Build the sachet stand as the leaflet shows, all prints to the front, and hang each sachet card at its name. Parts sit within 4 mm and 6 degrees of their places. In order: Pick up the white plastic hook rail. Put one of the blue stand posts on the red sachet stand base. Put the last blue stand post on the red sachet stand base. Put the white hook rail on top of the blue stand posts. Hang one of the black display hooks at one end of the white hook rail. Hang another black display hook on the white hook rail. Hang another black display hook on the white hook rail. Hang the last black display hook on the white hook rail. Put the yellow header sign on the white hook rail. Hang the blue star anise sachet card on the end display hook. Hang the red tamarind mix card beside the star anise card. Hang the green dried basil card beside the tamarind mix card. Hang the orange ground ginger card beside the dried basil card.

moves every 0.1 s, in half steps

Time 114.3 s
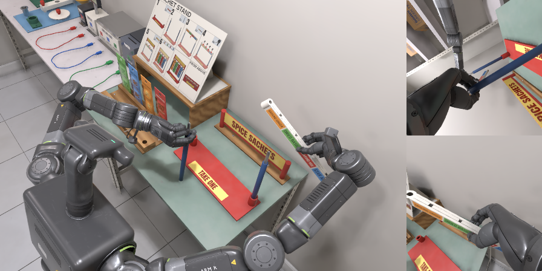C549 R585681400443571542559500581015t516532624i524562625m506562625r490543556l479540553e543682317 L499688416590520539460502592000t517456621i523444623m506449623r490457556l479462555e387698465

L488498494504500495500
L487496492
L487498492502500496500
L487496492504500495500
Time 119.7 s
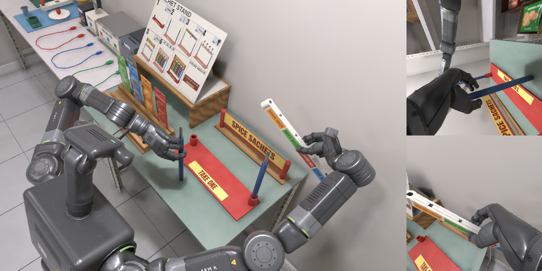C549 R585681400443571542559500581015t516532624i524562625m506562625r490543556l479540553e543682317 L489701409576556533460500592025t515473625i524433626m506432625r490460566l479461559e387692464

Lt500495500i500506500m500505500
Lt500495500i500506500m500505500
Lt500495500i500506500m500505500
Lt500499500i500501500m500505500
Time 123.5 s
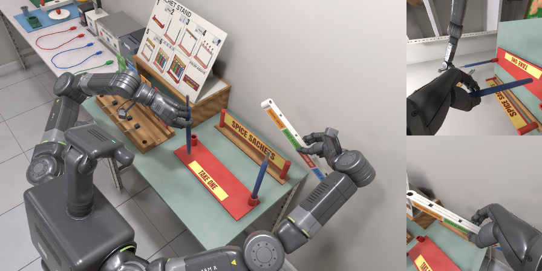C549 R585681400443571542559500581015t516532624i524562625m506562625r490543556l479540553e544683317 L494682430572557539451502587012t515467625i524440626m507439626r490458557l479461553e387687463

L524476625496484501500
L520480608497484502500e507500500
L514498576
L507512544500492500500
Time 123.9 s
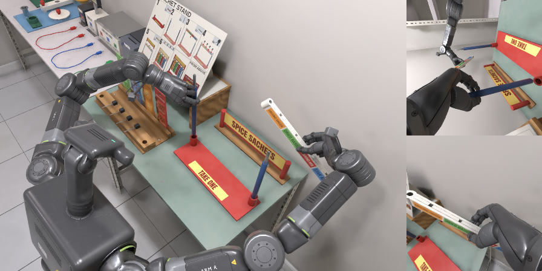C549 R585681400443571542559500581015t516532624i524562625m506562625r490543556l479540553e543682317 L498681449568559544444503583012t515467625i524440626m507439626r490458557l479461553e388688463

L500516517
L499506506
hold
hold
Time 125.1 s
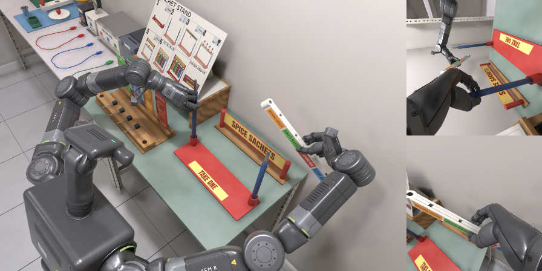C549 R585681400443571542559500581015t516532624i524562625m506562625r490543556l479540553e543682317 L499688451567559545443502582012t515467625i524440626m507439626r490458557l479461553e387692464

hold
hold
L499516498
L497534500
L497548500
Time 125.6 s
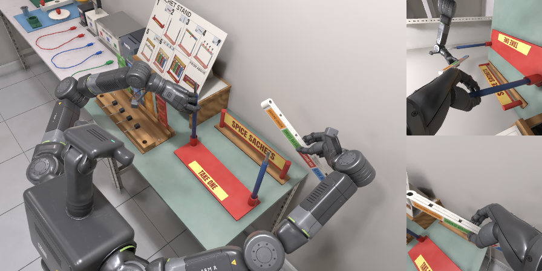C549 R585681400443571542559500581015t516532624i524562625m506562625r490543556l479540553e543682317 L499690451567559545443502582012t515467625i524440626m507439626r490458557l479461553e386694464

L497542500
L498526497
L496508498
hold
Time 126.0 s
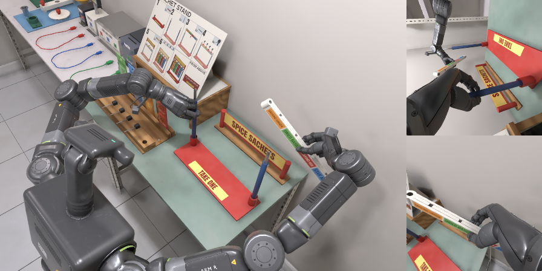C549 R585681400443571542559500581015t516532624i524562625m506562625r490543556l479540553e543682317 L499698451567559545443502582012t515467625i524440626m507439626r490458557l479461553e384697464

L497498500
hold
R490492502499500498500 Lt501492498i499505499m500504499l500501501
R475484510495502496500 Lt501500500i500500501m500501500l500500501
R451472520489502491500 L496496498t500501500i500499500m500499500l500499500
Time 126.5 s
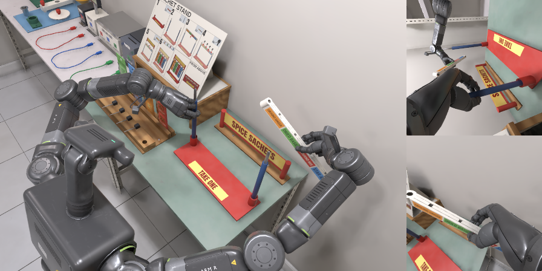C549 R584680401443571541559500581015t515532624i524562625m506562625r490543556l479540553e543682317 L499698451567559545443502582013t515467625i524440626m507439626r490458557l479461553e384697464

R429460531481504487500e486460500 Lt500501500i500498500m500498500l500499500
R408450540476506480500 Lt500501499i500498499m500497499e502494499
R393444546474508477500 Lt500502499i500497499
R383442546474510474500 Lt500507499i500492499m500493499r500501502l500500502
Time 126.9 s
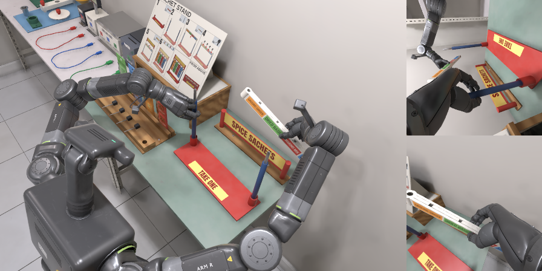C549 R571674407452581533562505579015t515532624i524562625m506562625r490543556l479540553e540673316 L499697451567559545443502582017t515469625i524438626m507437625r490458557l478460553e384696464

R382446544474514474500 L496498498t500512500i500487499m500488500r500503504l501501503
R382448541478516472500 L490492492t500513500i500487500m500487500r500502506l501502503
R378448539479516471500 L478480486m500492500r500500504l501501503
R382452534482516471500e435430543 L455472478t500504500r500500502
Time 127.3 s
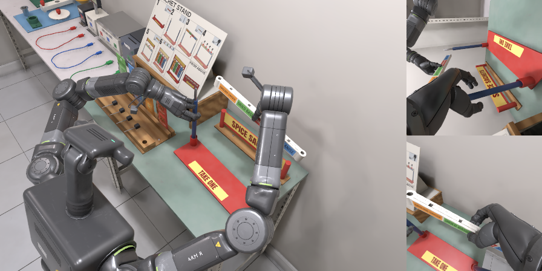C549 R549664415471593522570505572015t515532624i524562625m506562625r490543556l479540553e531660323 L498697450567559545443502582042t515481624i524424625m507424625r490460562l479462556e383696464

R389460527483516473500e433436540 L431468475499502498500r500500502
R412480513488512479500e450454526 L408484484496502501500r500500502l500500501
R438500499494508487500 L390508504493504500500r500500502
R471512491 L384532526491504501500r500500502l500499501
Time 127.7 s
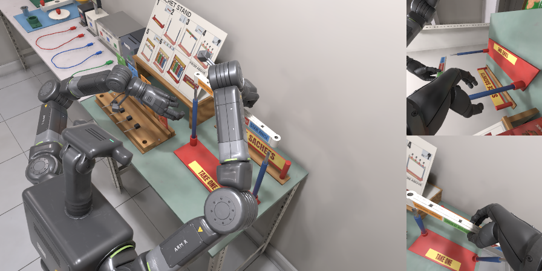C549 R528659419489598514577499564015t516532624i524562625m506562625r490543556l479540553e521650327 L480693448568560543444504583046t515484624i524422626m507422625r490460564l479462558e368697462

R491508491 L384540540l500499501
L386540553497500502500
L390540563501498502500
L396542571501496502500
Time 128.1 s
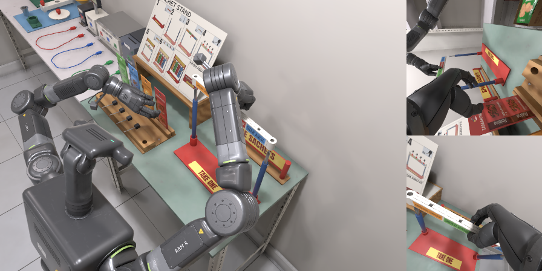C549 R527660419489598514577499564015t516532624i524562625m506562625r490543556l479540553e522650326 L458701457568561541445506583046t515484624i524422626m507422625r490460566l479461559e345704453

L400542573503494500500
R500498497 L402544576503494500500
L403544574503494500500
L403546574503494500500e447498449
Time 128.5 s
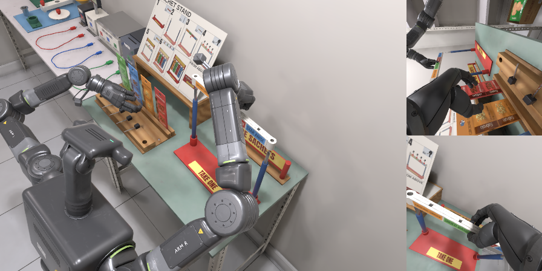C549 R527660419489598514577499564015t516532624i524562625m506562625r490543556l479540553e522650326 L441709471567560544442506581046t515484624i524422626m507422625r490460566l479461559e329703441

L403548571504492502500
L402548566506492501500
L403552561506492501500
L410552553506494501500
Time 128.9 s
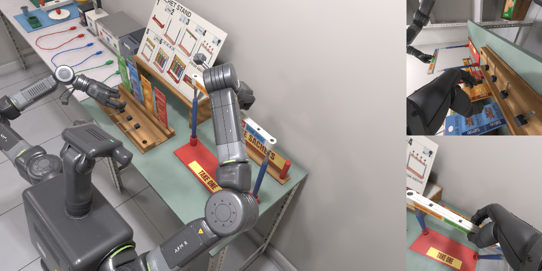C549 R527661419489598514577499564015t516532624i524562625m506562625r490543556l479540553e522650326 L420720486565559549438503578046t515484624i524422626m507422625r490460566l479461559e321703431

L419550545506494501500
L432544536507494503500
L447534525
L468520513
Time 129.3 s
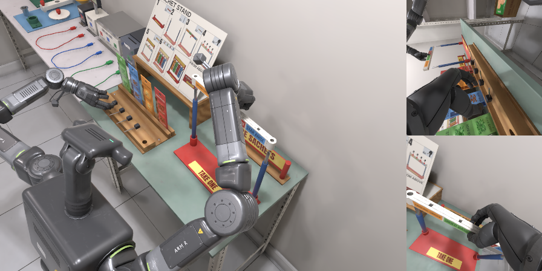C549 R527660419489598514577499564015t516532624i524562625m506562625r490543556l479540553e522650326 L406729494562557553435500576046t515484624i524422626m507422625r490460566l479461559e317703427

L483508504501498502500
hold
L500496497
hold
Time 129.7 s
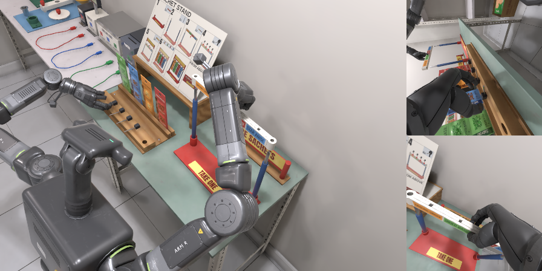C549 R527661419489598514577499564015t516532624i524562625m506562625r490543556l479540553e522650326 L404731495562557554434499575046t515484624i524422626m507422625r490460566l479461559e317703426

hold
hold
L502496496
R501496494 L505494497
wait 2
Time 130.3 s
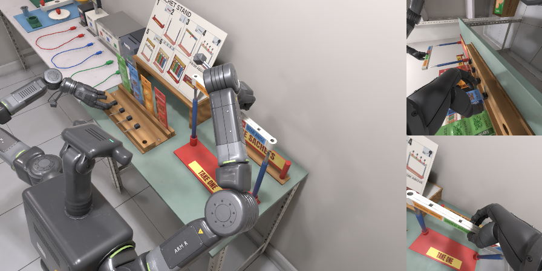C549 R527660419489598514577499564015t516532624i524562625m506562625r490543556l479540553e522650326 L404730495561557554434499575046t515484624i524422626m507422625r490460566l479461559e317703426

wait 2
Lt500503501i499496501m499505498
Lt500512501i497487501m498517489
Lt500521500i495478499m498530471
Lt500524498i494478497m500526461
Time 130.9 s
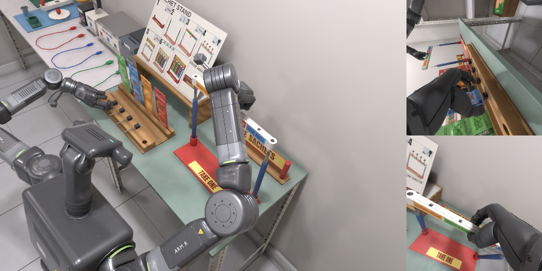C549 R527660419489598514577499564015t516532624i524562625m506562625r490543556l479540553e522650326 L404730495562557554434499575055t515495625i521409627m505441612r490460566l479461559e317703426

Li494485497m501515463
Lt500509498m501503481
Lm501501492
Lm500501497
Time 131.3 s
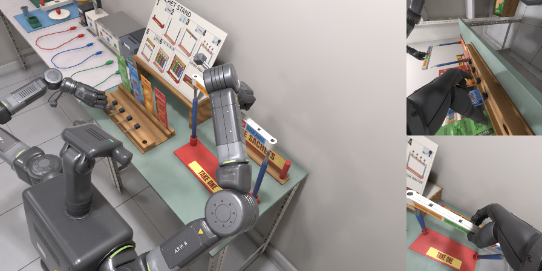C549 R527660419489598514577499564015t516532624i524562625m506562625r490543556l479540553e522650326 L404730495562557554434499575072t515512623i515394624m506456577r490460566l479461559e317703426

hold
hold
hold
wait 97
R500508497 Lt500491502i500509502
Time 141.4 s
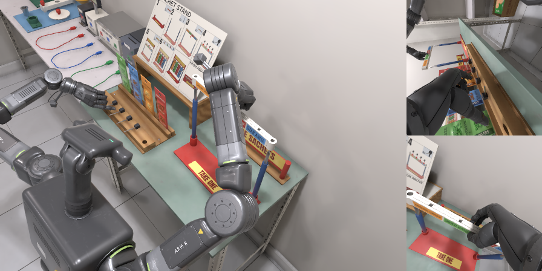C549 R527660419489598514577499564015t516532624i524562625m506562625r490543556l479540553e522650326 L404730495562557554434499575072t515512623i515394624m506457575r490460566l479461559e317703426

R502520496 Lt500485502i500515502
R502526496 Lt500485501i500516501
R502522496498500501500 Lt500489500i500512500
R499518496 Lt500491500i500511500
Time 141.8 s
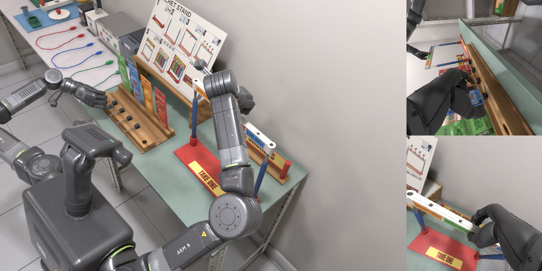C549 R528665419489598514577500564015t516532624i524562625m506562625r490543556l479540553e524652325 L404730495561557554434499575045t515495625i515413625m506457575r490460566l479461559e317703426

R499516496 Lt500489500i500512500
R499510496 Lt500489500i500510500
Lt500491500i500505500
Lt500500499i500503500m500500499
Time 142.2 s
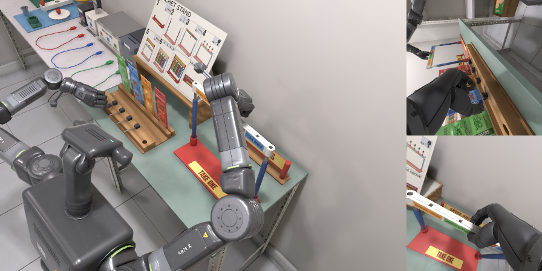C549 R528668419489598513577500564015t516532624i524562625m506562625r490543556l479540553e525653324 L404730495562557554434499575027t515483625i515424626m506457575r490460566l479461559e317703426

Lt501496499i501509499m500500498r500500498l500500499
Lt500499500i500501500m500499500r500500501l500500501
R499504498 Lt500495500i500504500m500499500r499500500l501500500
R500518497 Lt499500500i499496500m500500501r500500501l500500501
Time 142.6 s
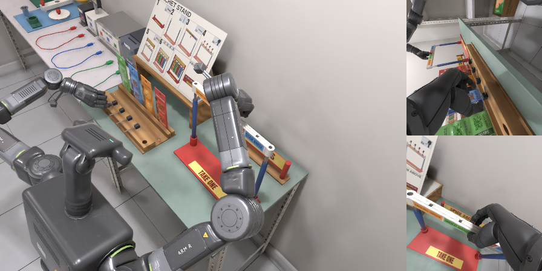C549 R528668419489598513577500564015t516532624i524562625m506562625r490543556l479540553e526653324 L404730495562557554434499575024t515481624i516428625m506456574r490460566l479461560e317703426

R500532497
R502540496e512510489 Lt500501500
R499538496
R499536496
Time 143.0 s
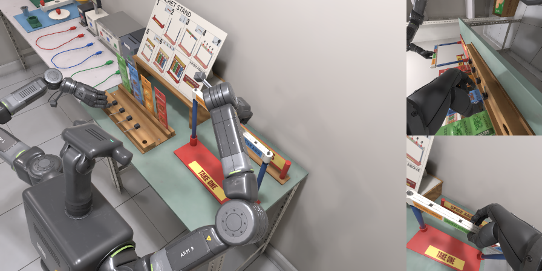C549 R528675419489598513577500564015t516532624i524562625m506562625r490543556l479540553e528655323 L404730495561557554434499575026t515482624i515425625m506457574r490460566l478461560e317703426

R498526497
R500512497
hold
hold
Rt501508498i499496499m500497499l500499501 L507506503t500495500i500504500
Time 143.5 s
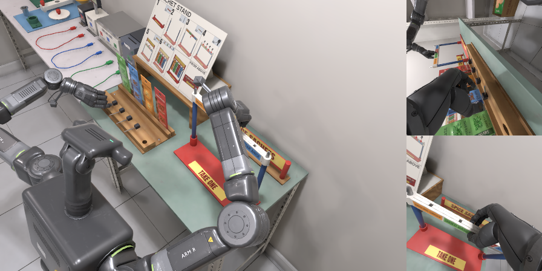C549 R528679419489598514577500564015t516532624i524562625m506562625r490543556l479540553e529657322 L404730495562557554434499575026t515481624i515425625m506457574r490460566l478461560e317703426

Rt501500500i500499500m500499500l500500501 L514514510
Rt500499500i500501500m500501500l500501500 L520520515t500495500i500504500
Rt500499500i500502500m500502500l500501500 L522520517500500497500t500496500i500504500
Rt500499500i500503500m500503500 L523520515t500496500i500504500
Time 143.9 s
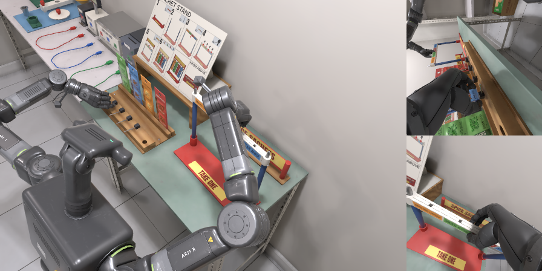C549 R528679419489598513577500564019t516530624i524563625m507563625r490543556l478540553e529657322 L408734498562557554434500576018t515476624i515429625m506457574r490460566l478461560e319703430

Rt500498500i500503500m500503500 L519518513i500504500
R499496496t500492500i500507500m500507500r500498503l501499502 L513508508t500496500i500504500
R500492497m500507500r500499503l501498503 Lt500496500i500504500
R499476496t499494500i500505500r500498506 Lt500496500i500505500
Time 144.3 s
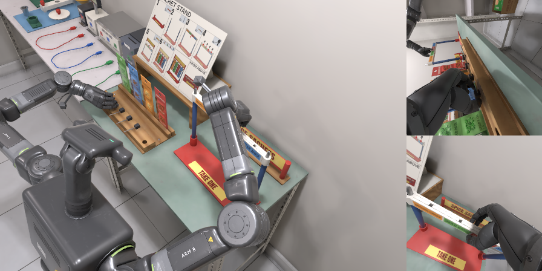C549 R528678419489598513577500564031t516524624i524570625m507570625r490542558l478539555e529657322 L410737500562557554434500576011t515471624i515434625m506457574r490460566l478461560e321704432

R503458498r500499504l501500502 Lt500496500i500505500
R522442504505498507500l501500502 Lt500496500i500505500
R548442513509496516500r500500502 Lt500496500i500505500
R584470522514492527500r500500502l500500502 L500498497t500498500
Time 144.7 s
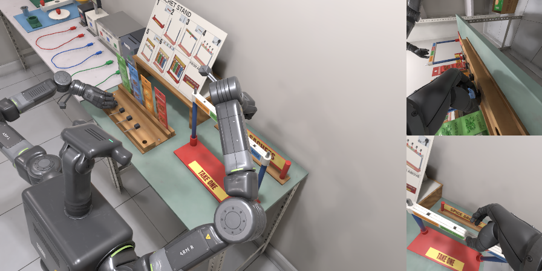C549 R531669420485598516576502565036t515521624i524572625m507572625r490541562l479538557e528656325 L410737500562557554434500576005t515468625i515439626m506457574r490460566l478461560e321704432

R612506527520490535500r500500502e529552521 Lt500497499i501504499l501500499
R624544523526490538500r500500502e545572508 Lt500492497i501508497m500500497r500500497l501500497
R621564515533494536500l500501501e552580498 L500494497t501491497
R607582513535498529500 L499476498t501490497i501509497m500500497r500500497l501500497
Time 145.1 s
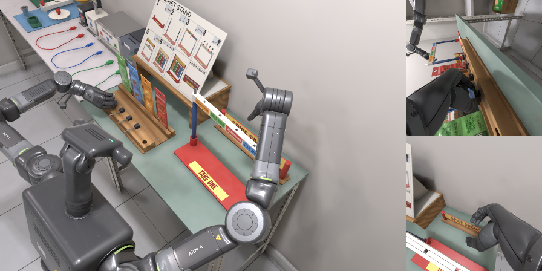C549 R552675426461588528571509570036t515521624i524572625m507572625r490541565l478538559e535668327 L410737500562557554434500576004t515467624i516440625m506457572r490460564l479461557e321704432

R594588512536504523500r500499501 L502454496m500500497r500500497l501500497
R571590521533510516500 L514434488498500501500t501491498m500500497r500500497
R554584528527512510500 L532422475498502504500m500500497r500500497l500500498
R530566533519512506500 L561418455496504505500m500500497r500500497l500500498
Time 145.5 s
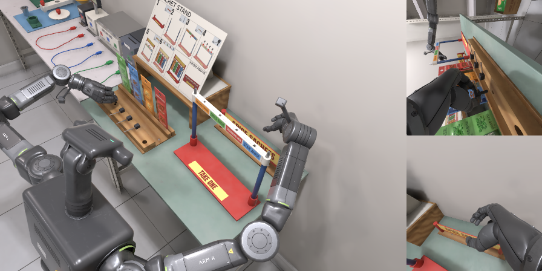C549 R566690430452575546572504569036t515521624i524572625m507572625r490540566l478539559e543685323 L412728499562558553435500576003t515467624i516440625m506456569r491460561l479461555e322703433

R517546525511510502500 L586422437496506508500
R505522514 L599426425494506509500m500500497r500499498l500499498
L600426423496504508500
L597426419497502507500m500500497r499499499
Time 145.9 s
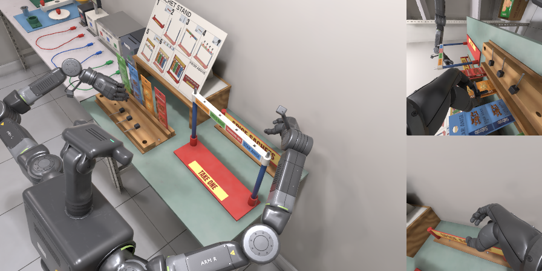C549 R570698435454571553576500565036t515521624i524572625m507572625r490540566l478539559e544689324 L428714487560563549437499578003t515467624i516440625m506456566r491460558l479460552e329704441

L596426418497502507500
L597428415497502507500m500499498r499499499l500499499e582488564
L597428415499502506500
R500498497501500502500 L597430415
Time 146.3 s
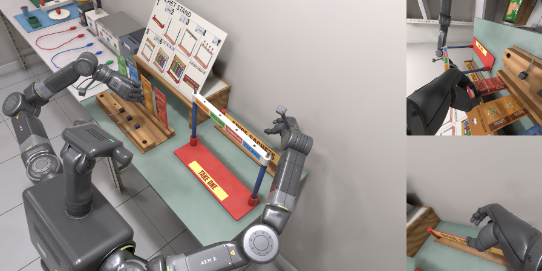C549 R570698435454571553576500565036t515521624i524572625m507572625r490540566l478539559e544689324 L449699470558566548439497579004t515467624i516440625m506455563r490459557l478459551e344702453

L597434415500500503500r500498499l500499499
L598434414501500502500e615452541
L598436414e617444530
L601438414e616438519
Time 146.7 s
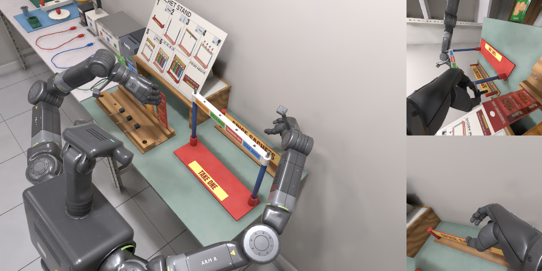C549 R570698435453571553576501565036t515521624i524572625m507572625r490540566l478539559e544689324 L468686454556567548439495579004t515467624i516440625m506455563r490457556l478458550e365694461

L601442414502498499500
L601446414502498496500
L602448416
L602452416501500494500e615442475
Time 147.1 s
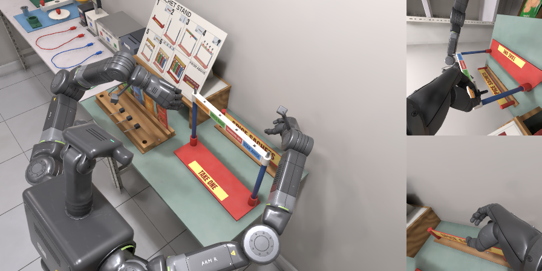C549 R570698435453571553576501565036t515521624i524572625m507572625r490540566l478539559e544689324 L488676438557566549438495578004t515467624i516440625m506455563r490457556l478458550e389682461

Re498494501 L604454415503500493500e610440464
L604458412503500493500e608444456
L604460412501500492500e605454451
L601468411501500492500e603458442
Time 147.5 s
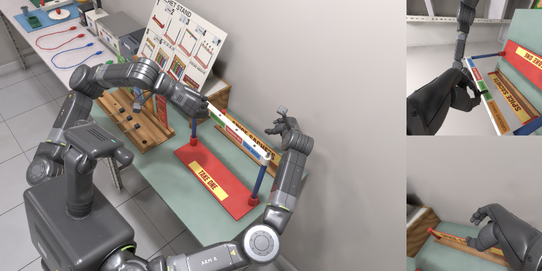C549 R570698435453571553576500565036t515521624i524572625m507572625r490540566l478539559e544688323 L509668421559564550437496578004t515467624i516440625m506455563r490457556l478458550e410670453

L603474413503500490500e597464436
L598480414503500490500
L595484416503500490500
L590490419501500492500
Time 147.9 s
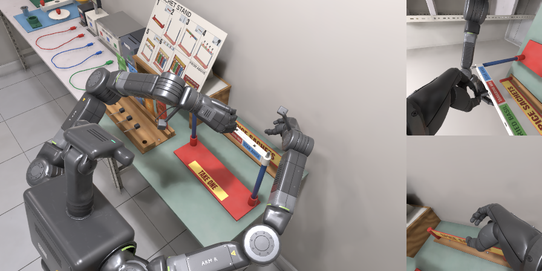C549 R570698434453571553576501565036t515521624i524572625m507572625r490540566l478539559e544688323 L529664404561560551437498578004t515467624i516440625m506455563r490457556l478458550e428664440

L583494430501500492500
L567502453501500492500e554498448
L548506478
L524504496
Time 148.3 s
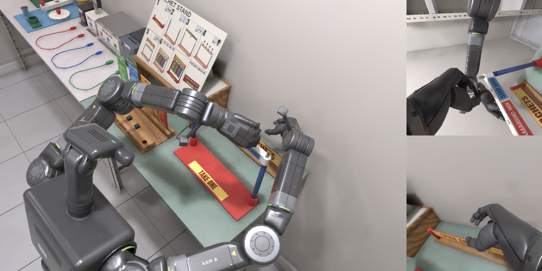C549 R570698434453570553576501565036t515521624i524572625m507572625r490540566l478539559e544688323 L544664394563557552437500577004t515467624i516440625m506455563r490457556l478458550e439663429

hold
hold
hold
hold
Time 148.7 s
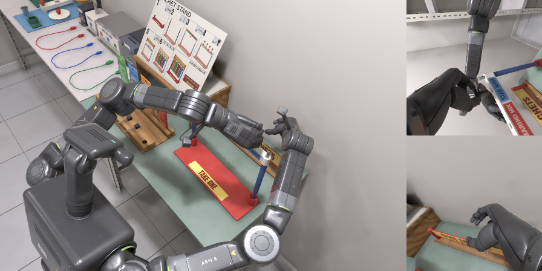C549 R570698434453571553576501565036t515521624i524572625m507572625r490540566l478539559e544688323 L545664394564557552437500578004t515467624i516440625m506455563r490457556l478458550e440663428

Lt502491498i501508498
hold
R494498502 L495498503
L492498503
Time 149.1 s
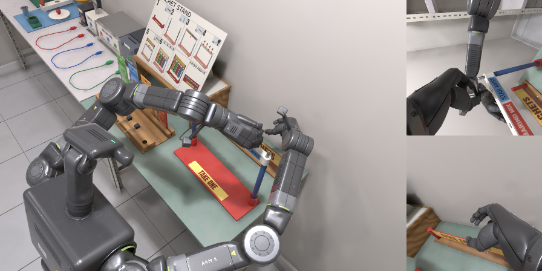C549 R570698435453571553576501565036t515521624i524572625m507572625r490540566l478539559e544688323 L545665394564557552437500578004t516466625i515440626m506455563r490457556l478458550e440663429

R494496502
R496496501
hold
L497498500
L498500501501502502500
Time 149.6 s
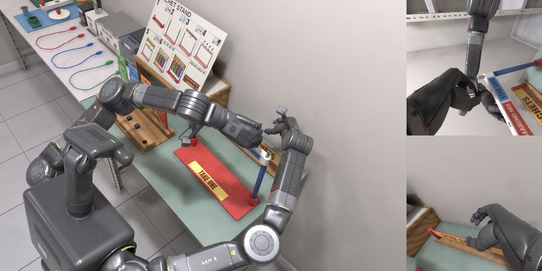C549 R570698435453571553576501565036t515521624i524572625m507572625r490540566l478539559e544688323 L544665394564557552437500578004t516466625i515440626m506455563r490457556l478458550e440663429

L501506504502504503500
L501510504504506502500
L500506503504506502500
L498500501
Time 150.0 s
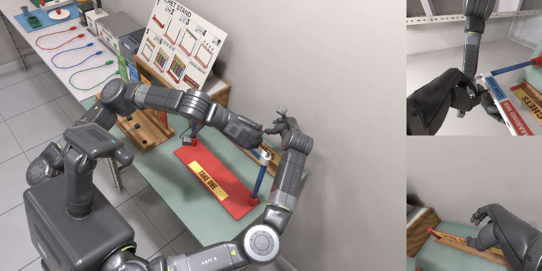C549 R570698435453571553576501565036t515521624i524572625m507572625r490540566l478539559e544688323 L545666395565557551440497580004t516466625i515440626m506455563r490457556l478458550e440665429

L497498500500500500500
hold
hold
L495502503
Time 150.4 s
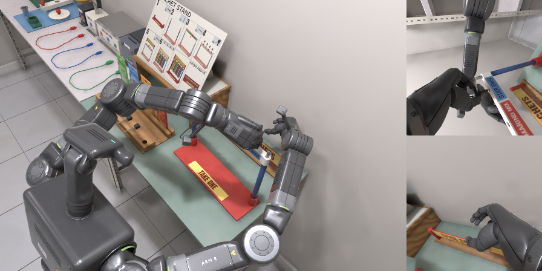C549 R570698435453571553576501565036t515521624i524572625m507572625r490540566l478539559e544688323 L545666395565557551440497580004t516466625i515440626m506455563r490457556l478458550e440665429

L494506502
L494510502
L497510500
L497506500
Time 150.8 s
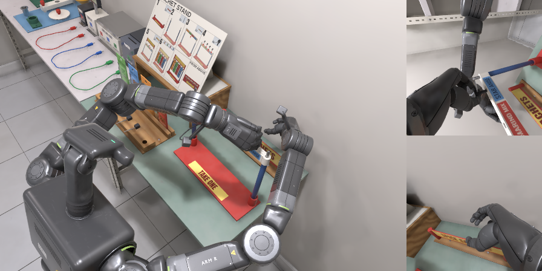C549 R570698435453571553576501565036t515521624i524572625m507572625r490540566l478539559e544688323 L545668395565557551440497580004t516466625i515440626m506455563r490457556l478458550e440666430

hold
Lt500492497i502510497
hold
hold
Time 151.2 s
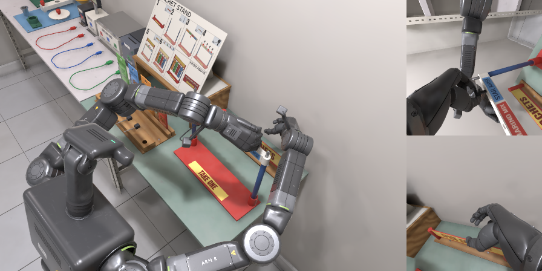C549 R570698435453571553576501565036t515521624i524572625m507572625r490540566l478539559e544688323 L545669395565557551440497580004t516466624i516440626m506455563r490457556l478458550e440666431

hold
hold
L496506501
L496516501
L497522500
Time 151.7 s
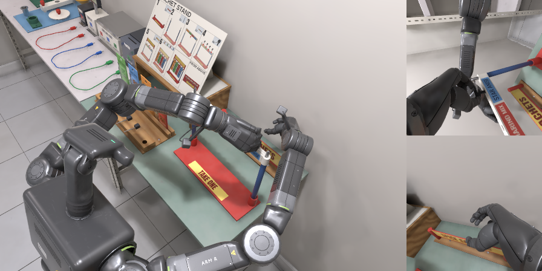C549 R570698435453571553576501565036t515521624i524572625m507572625r490540566l478539559e544688323 L545670395565557551440497580004t516467624i516440626m506455563r490457556l478458550e440666431

L497520500
L497512500
L496504501
hold
